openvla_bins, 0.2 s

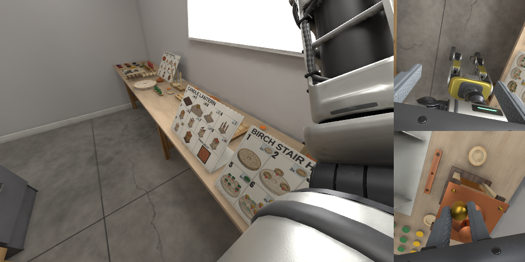R 441 -37 437, 0 77 64, 35 -60 72, 24. L -277 -62 7, 0 77 64, 82 -37 44, 110. Base. Head -35 40. Camera 1372, 0 -77 -64

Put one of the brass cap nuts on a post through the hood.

128 128 128 128 128 128 39 128 128 128 128 128 128 255 113 128 128 128 128
